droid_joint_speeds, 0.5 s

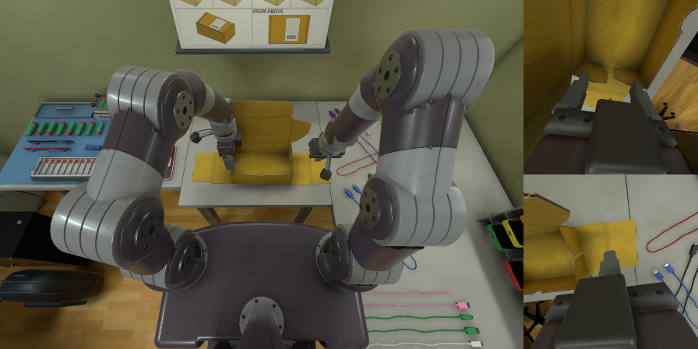R joints 0 13 26 125 -1 0 0, 396 -191 896, 29 0 -96, 0 -100 0, 0. L joints -13 6 55 83 0 35 -75, 407 108 881, 0 0 -100, -100 -2 0, 77. Torso joints 680. Base. Head 0 63. Camera 3 0 1535, 45 0 -89, 0 -100 0

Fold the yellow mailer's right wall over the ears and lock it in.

[0.36, 0.05, 0.49, 0.07, -0.28, -1.26, -0.06, 1.00, 0.00, 0.00, 0.00, 0.00, 0.00, 0.00, 0.00, 0.18, 0.000, 0.000, 0.000, 0.000, 0.00, 0.00]
